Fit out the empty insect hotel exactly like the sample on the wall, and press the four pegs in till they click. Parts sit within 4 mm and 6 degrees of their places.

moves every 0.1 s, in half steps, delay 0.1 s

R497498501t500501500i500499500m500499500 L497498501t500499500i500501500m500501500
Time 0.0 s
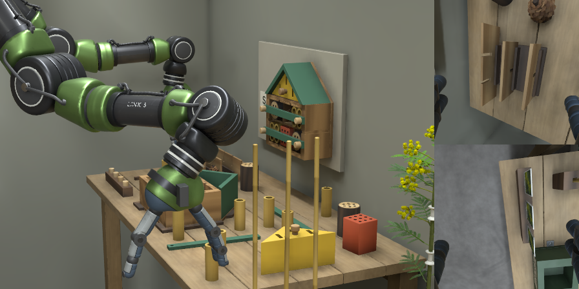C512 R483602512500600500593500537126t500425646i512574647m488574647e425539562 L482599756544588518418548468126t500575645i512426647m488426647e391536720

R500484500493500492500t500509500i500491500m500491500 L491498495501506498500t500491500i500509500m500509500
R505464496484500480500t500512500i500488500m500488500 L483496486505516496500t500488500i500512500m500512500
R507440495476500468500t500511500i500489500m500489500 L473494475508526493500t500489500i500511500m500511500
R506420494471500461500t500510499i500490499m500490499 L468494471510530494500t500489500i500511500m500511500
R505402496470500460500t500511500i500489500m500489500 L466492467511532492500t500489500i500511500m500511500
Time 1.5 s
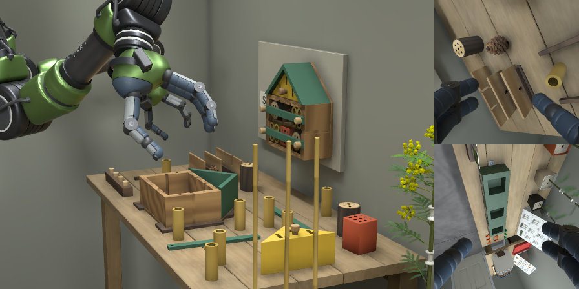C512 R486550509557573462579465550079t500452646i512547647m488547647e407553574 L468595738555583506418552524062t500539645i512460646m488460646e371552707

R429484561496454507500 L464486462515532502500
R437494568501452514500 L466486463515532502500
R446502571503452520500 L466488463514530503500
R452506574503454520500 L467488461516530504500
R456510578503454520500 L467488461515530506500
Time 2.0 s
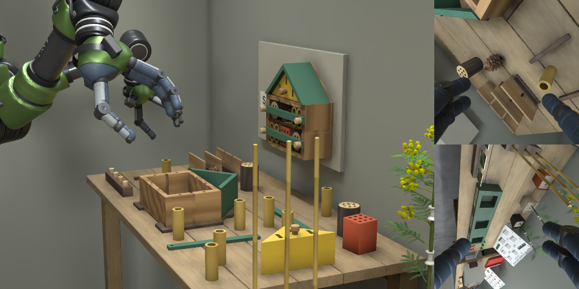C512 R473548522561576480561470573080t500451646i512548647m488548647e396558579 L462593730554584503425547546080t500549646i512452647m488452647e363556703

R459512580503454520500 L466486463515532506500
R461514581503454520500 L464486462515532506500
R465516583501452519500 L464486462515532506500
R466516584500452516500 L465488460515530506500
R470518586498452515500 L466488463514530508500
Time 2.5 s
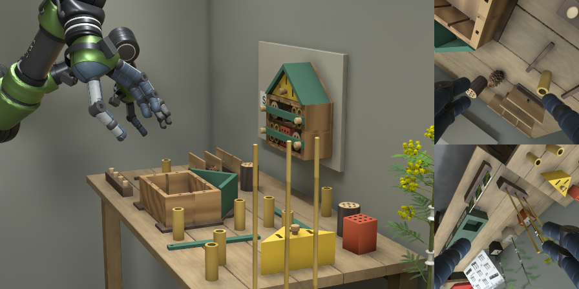C512 R465551539554584499538476589080t500451646i512548647m488548647e389560584 L455590722550586500435537567080t500549646i512452647m488452647e356558699

R472518587498452512500 L467488461514530508500
R473520588496452511500 L467486461514530508500
R476522592494450510500 L466486463514530508500
R478522593492450509500 L466486463514532508500
R479522594492450507500 L464486462514532508500
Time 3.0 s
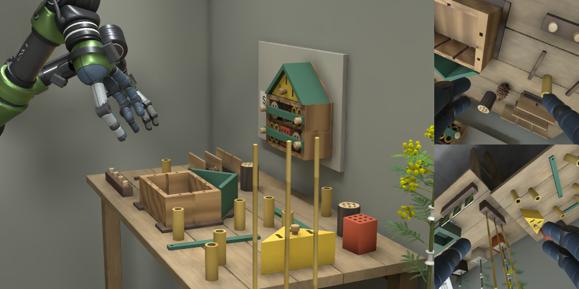C512 R460555557544589513508482598080t500451646i512548647m488548647e380561591 L449588714545589499449527582080t500549646i512452647m488452647e351560697

R481524595492450507500 L465488460514532508500
R484524594492450507500 L465486460512532507500
R486524595492452507500 L467488461512532507500
R490524595491452504500 L469488462512532507500
R492524596491452504500 L469488462511532509500
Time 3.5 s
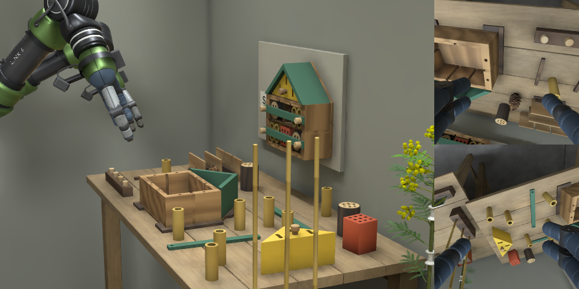C512 R456561576533592520475488596080t500451646i512548647m488548647e369561594 L442585706540592498468516593080t500549646i512452647m488452647e345560695

R495524598491450504500 L468488464512530511500
R500524598490450501500 L469488462510530510500
R503524600490450501500 L468490464509530512500
R508522601491450500500 L468490464509532512500
R514520602489450499500 L469490464510532510500
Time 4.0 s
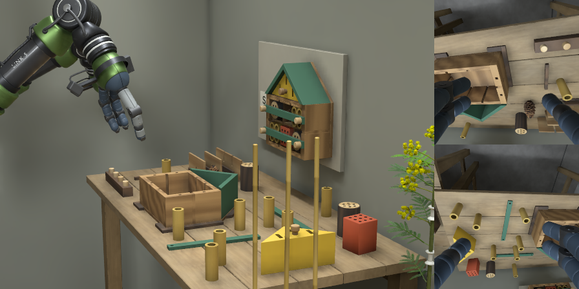C512 R456566596523595522444494583080t500451646i512548647m488548647e362561593 L436583698533594497488507599080t500549646i512452647m488452647e341561695

R523518602489452499500 L469492464509532508500
R534514602489454499500 L469492464509532505500
R535508581494464499500 L475496472508526502500
R522504551497476498500 L485496482504518500500
hold
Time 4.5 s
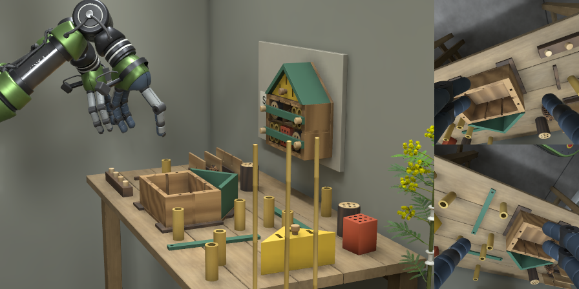C512 R462569616517596522421500562080t500451646i512548647m488548647e368561592 L431582691528596497509500600080t500549646i512452647m488452647e337561695

hold
hold
hold
hold
hold
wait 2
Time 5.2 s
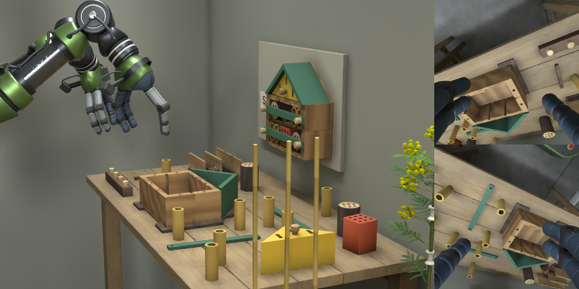C512 R462569617517596522419500559080t500451646i512548647m488548647e369561592 L430582690528596497512500599080t500549646i512452647m488452647e336561695

hold
R497492498 L497494501
R497478498e503482502 L497480501e503482499
R498460499e506466501 L497460501e503464499
R497446501e506450501 L497446501e503450499
R497444501e503446502 L497444501e503446499
R497452501e498446499 L496452500e500446500
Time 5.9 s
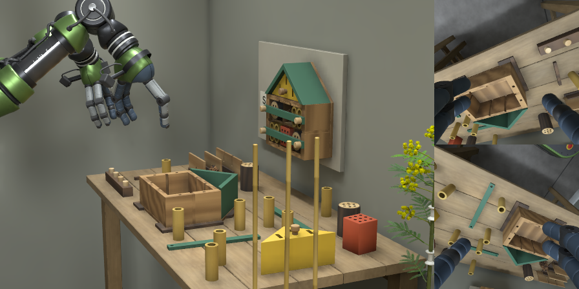C512 R462564617517596522420500559080t500451646i512548647m488548647e370557592 L430577691528596497512500599080t500549646i512452647m488452647e336557695

R497468501e498462499 Le497462501
L498486499
L498496499
hold
R498498499
hold
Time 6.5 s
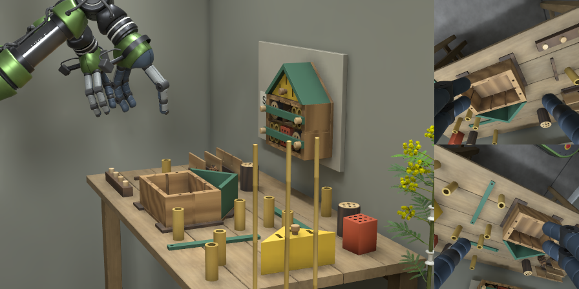C512 R462558617517596522420500559080t500451646i512548647m488548647e369550592 L430571690528596497512500599080t500549646i512452647m488452647e336550695

hold
B503500500
B511502501
B524504502
B536506503
B546507503
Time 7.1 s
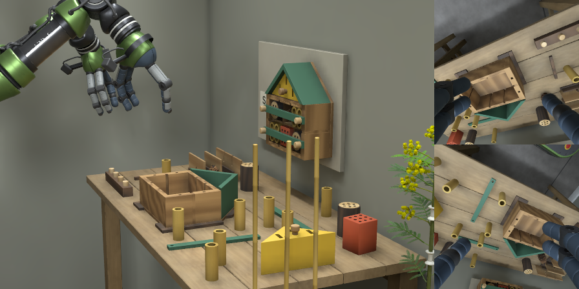C512 R464558619517596523419501559080t500451646i512548647m488548647e373550595 L433570692528596497511500599080t500549646i512452647m488452647e339550697

B551508504
R506502506499500502500 B553508504
B549508504
B541506503
B530505502
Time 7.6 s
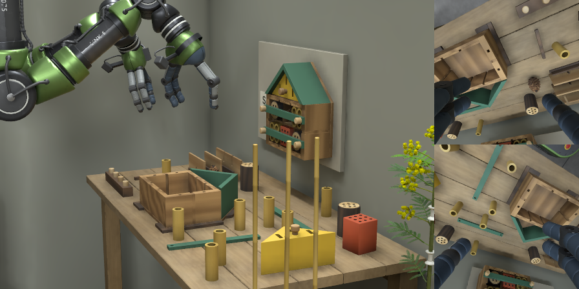C512 R489559635516596522419500558080t500451646i512548647m488548647e396550608 L456571708527596497510500599080t500549646i512452647m488452647e361550710

B517502501
hold
hold
hold
hold
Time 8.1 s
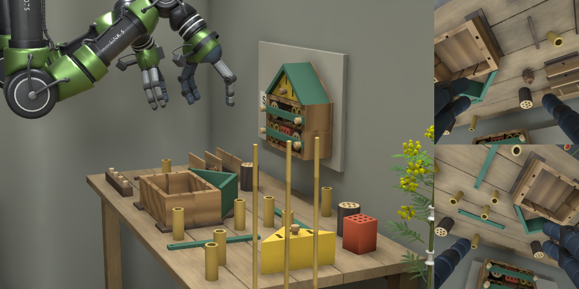C512 R495558639516596522418500558080t500451646i512548647m488548647e403550612 L462571712528596497510500600080t500549646i512452647m488452647e367550715

hold
hold
hold
hold
hold
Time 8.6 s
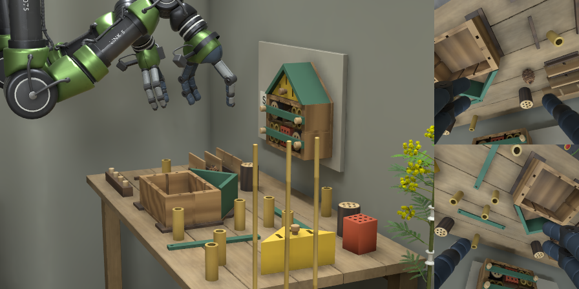C512 R496558640516596522418500558080t500451646i512548647m488548647e403550613 L463571712528596497510500600080t500549646i512452647m488452647e368550715

hold
hold
hold
hold
R498506483495500504500t500508500i500492500m500492500 L519508524499514506500t500492500i500508500m500508500
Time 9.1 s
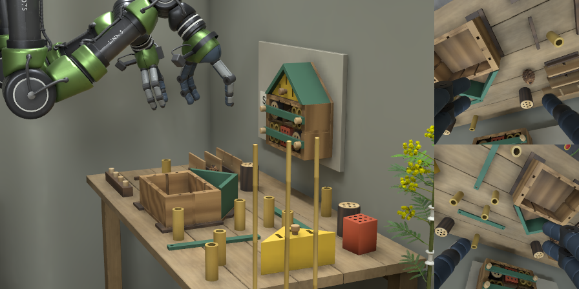C512 R495558639516596522418500558080t500451646i512548647m488548647e403550613 L462571712528596497510500600080t500549646i512452647m488452647e368550715

R496512466492500507500t500512500i500489500m500489500 L536518546500528512500t500489500i500512500m500512500
R496520450488500509500t500512500i500489500m500489500 L554528567500540516500t500489500i500512500m500512500
R496526445486500508500t500512500i500488500m500488500 L561536575502544517500t500489500i500512500m500512500
R497528443485500510500t500504500i500497500m500497500 L566544578504544518500t500488500i500512500m500512500
R497530443485500510500t500509499i500493499m500493499 L567548581505544516500t500488500i500512500m500512500
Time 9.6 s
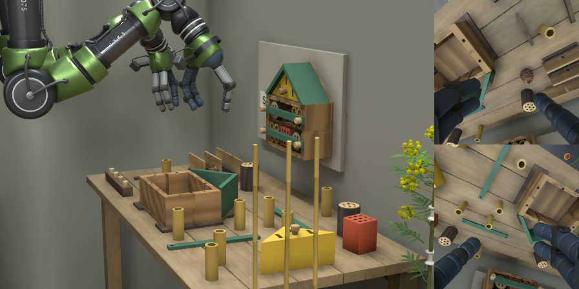C512 R495561633512598517418500558056t500463646i512537647m488537647e403550613 L469575721519598493527502596056t500537646i512464647m488464647e373550715

R497530443485500510500t500503500i500496500m500496500 L567552581506546517500t500487500i500512500m500512500
R497530443486500508500t500505500i500495500m500495500 L567556581506546517500t500491498i500506499m500506499
R497528443486500508500t500507499i500494499m500494499 L567558581507546516500t500497500i500503500m500503500
R496528445486500508500t500518495i500486497m500486497 L567560581509544517500t500493498i500505499m500506499
R497524448486500508500t500499500i500499500m500499500 L567562581510544515500t500484494i500513496m500513496
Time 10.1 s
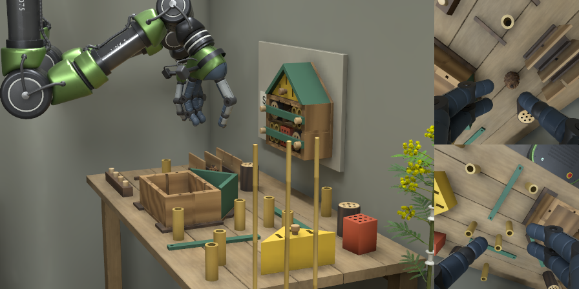C512 R495567621505600508418500558041t500471645i512529647m488529647e402550613 L483586737503600492556505583027t500522645i512478646m488478646e387548718

R498520455488500509500t500495501 L568564579512546516500t500497499i500502499m500502499
R497512469492500507500 L568566579513546514500t500504502i500498501m500498501
R498504483 L568570579514546512500
L566574578515546511500
L564578575515544511500
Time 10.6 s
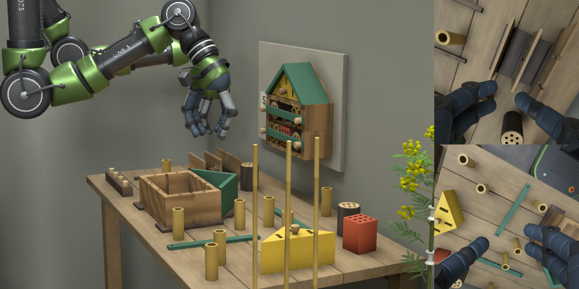C512 R495571613500600501418500558039t500471645i512528647m488528647e402550613 L496599754490599501578507562021t500519645i512481646m488481646e403541724

L553578562514538508500t500501500
L540572548510530506500
L524550527
L509526512
L501508503501504498500
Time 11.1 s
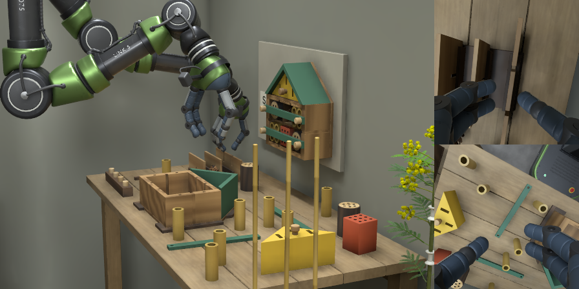C512 R496571613500600500418500558040t500471645i512528647m488528647e402550613 L507614766485598512590509542024t500521646i512480646m488480646e420531731

hold
hold
hold
L497520498t500495500i500505500m500505500
L497538498
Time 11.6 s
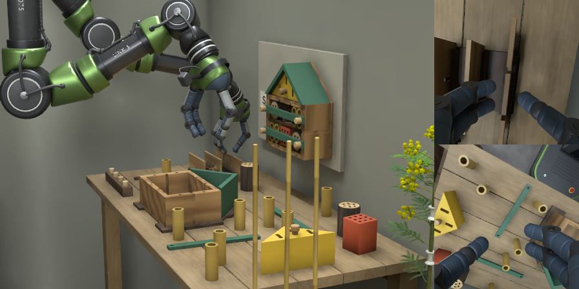C512 R495571612500600500418500558040t500471645i512528647m488528647e402550613 L507615767485598512591508540024t500521646i512480646m488480646e420530731

L495538497t500495500
Lt500495500i500505500m500505500
Lt500495500i500505500m500505500
Lt500495500i500505500m500505500
Lt500495500i500505500m500505500
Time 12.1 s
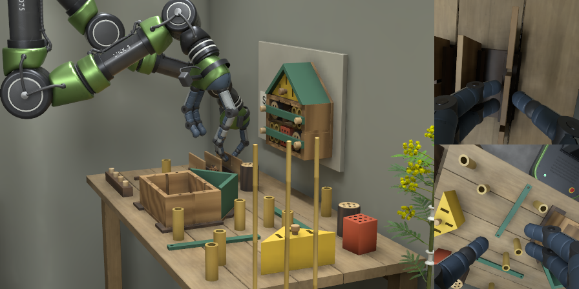C512 R496571613500600500418500558040t500471645i512528647m488528647e402550613 L507621766485598512591509540010t500514646i512486647m488487647e423528732

Lt500495500i500505500m500505500
Lt500497500i500505500m500505500
Lt500494497i500504498m500505498
Lt500482490i500513493m500513493
Lt500472482i500521488m500521488
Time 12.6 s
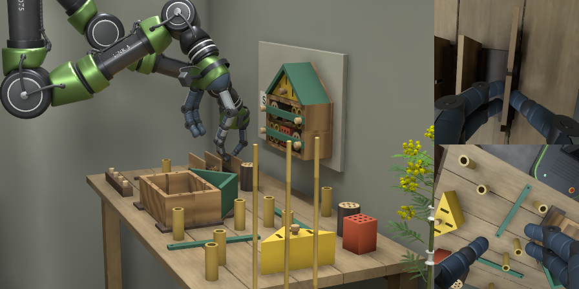C512 R495571613500600500418500558040t500471645i512528647m488528647e402550613 L507621766485598512591508540003t500510646i512491647m488491647e423528732

L497498501t500470480i500524487m500524486
L497496501t500472482m500524487
L497486501
L497472501
L498458499
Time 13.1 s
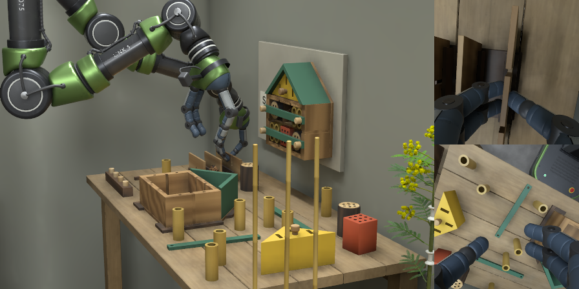C512 R495571613500600500418500558040t500471645i512528647m488528647e402550613 L507621766485598512591509540000t500508644i512491646m488491646e423528732

L496444495
L489430471
L476420441
L463422406
L456430383501502503500
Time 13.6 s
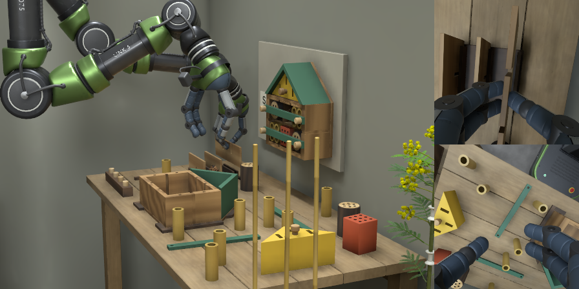C512 R495571613500600500418500558040t500471645i512528647m488528647e402550613 L506610763486598512591508540000t500508644i512491646m488491646e415534728

L452446370
L450458364
L448468360
L449476359
L447482358499498502500
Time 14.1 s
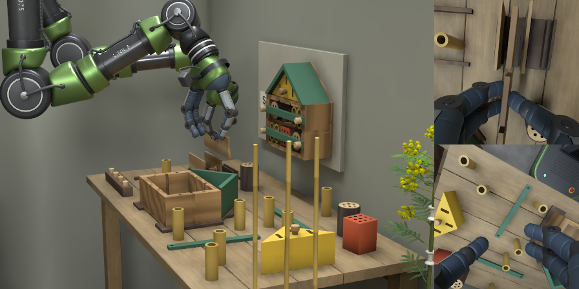C512 R495571612500600500418500558040t500471645i512528647m488528647e402550613 L497599738485598513591508539000t500508644i512491646m488491646e403542718

L447486358
L447492358
L447494358499500502500
L447500358
L449504359
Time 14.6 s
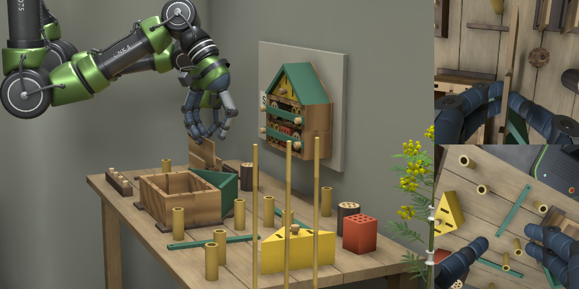C512 R495571612500600500418500558040t500471645i512528647m488528647e403550613 L487596709485598513591509540000t500508644i512491646m488491646e395545710

L448510360499500502500
L447516365
L456522386
L465526411
L478520449t500473484i500524487
